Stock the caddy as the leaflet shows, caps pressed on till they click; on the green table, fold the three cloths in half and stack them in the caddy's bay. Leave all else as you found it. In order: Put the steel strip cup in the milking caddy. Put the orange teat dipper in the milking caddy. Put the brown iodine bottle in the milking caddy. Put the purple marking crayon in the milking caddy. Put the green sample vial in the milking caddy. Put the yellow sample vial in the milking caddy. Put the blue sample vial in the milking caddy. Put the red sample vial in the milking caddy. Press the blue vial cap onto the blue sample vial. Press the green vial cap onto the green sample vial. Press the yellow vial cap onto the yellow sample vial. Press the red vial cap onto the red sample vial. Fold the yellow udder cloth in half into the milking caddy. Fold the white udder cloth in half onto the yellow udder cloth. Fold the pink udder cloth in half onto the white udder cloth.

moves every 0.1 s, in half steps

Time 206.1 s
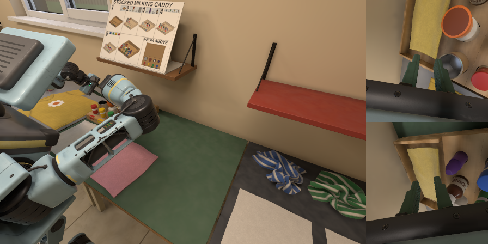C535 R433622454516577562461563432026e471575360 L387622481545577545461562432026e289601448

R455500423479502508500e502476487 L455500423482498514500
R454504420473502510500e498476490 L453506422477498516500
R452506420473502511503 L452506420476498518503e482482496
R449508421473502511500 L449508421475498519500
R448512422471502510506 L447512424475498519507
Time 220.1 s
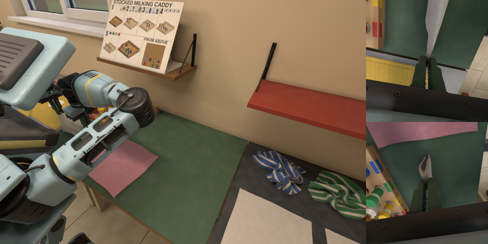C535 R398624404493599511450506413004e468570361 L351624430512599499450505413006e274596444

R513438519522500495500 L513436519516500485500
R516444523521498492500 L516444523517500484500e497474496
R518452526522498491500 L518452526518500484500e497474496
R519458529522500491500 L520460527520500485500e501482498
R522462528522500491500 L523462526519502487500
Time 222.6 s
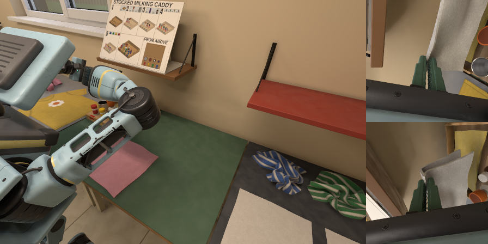C535 R433591453528546584477589460004e472566354 L386591480558546567477588459006e283595447

R531518552512500494500 L532516553510500494500
R528530549 L528530549507500494500
R525540545 L525540545
R524546542e495522515 L522546543
R522548542e490514515 L523548540
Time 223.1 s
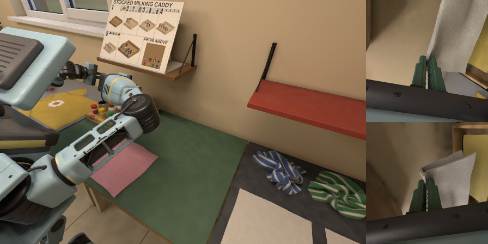C535 R441601468529541586479591464004e471574359 L395601494560541569480591464006e289601448

R522544542 L525546541500500500500
R524538542 L524540542
R524534542 L524534542497500501500
R521526539499500502500 L521528539e525500503
R520524534497500501500 L521522534497500501500e523498502
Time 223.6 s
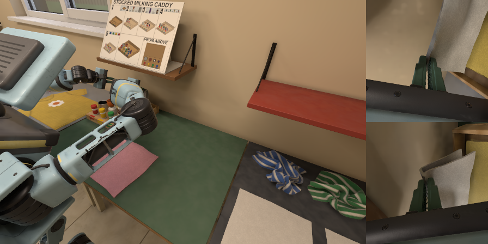C535 R447610479529542586478590463004e468580365 L401610505559542568479590463006e295605449

R516518527 L517516530
R513516524499500502500 L513514524497500501500
R509510518 L509512518
R507506512 L507508512
R504504506
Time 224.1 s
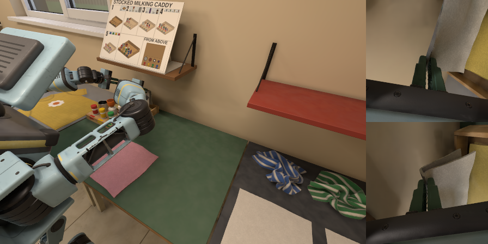C535 R451614484529543586478590462004e466583368 L404614511559544568478590461006e300606449

hold
hold
hold
hold
hold
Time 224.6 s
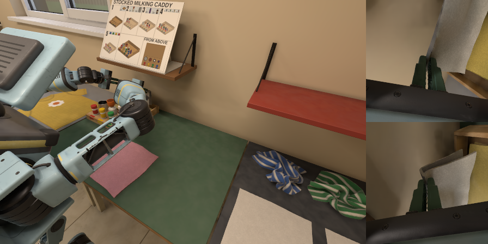C535 R450614484529543586478590462004e466583368 L404614511559544568478590461006e300606449

hold
hold
hold
R505504504498500499500 L504504506
R506510510 L506510510
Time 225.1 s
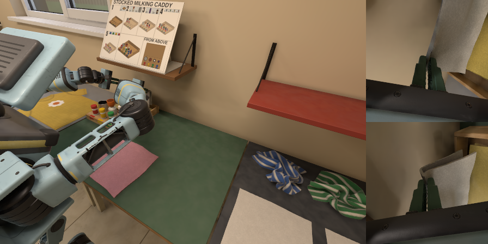C535 R451614485529544585478590462004e465583368 L404614512559544568478590461006e301606449

R508516517 L510518516499500502500
R510518520500500500500 L511520519
R511522519497500501500 L511522519499500502500
R507524512495498502500 L508524515496500503500
R500522500491498505500 L502522501493500506500
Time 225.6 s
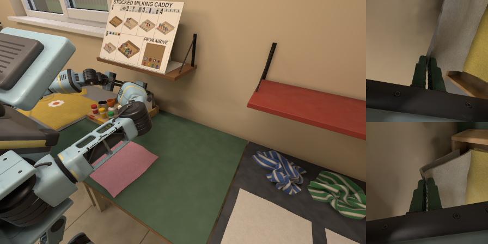C535 R453620489528547584477588458004e463587371 L407620516558547567476588459006e305607449

R493518488488500506500 L492520485490500506500
R489518481488500507500 L488518479488500507500
R490518480488500507500 L487518481488500507500
R491518482486500507500 L492516483488500507500
R492516485486500507500 L492516485486500507500
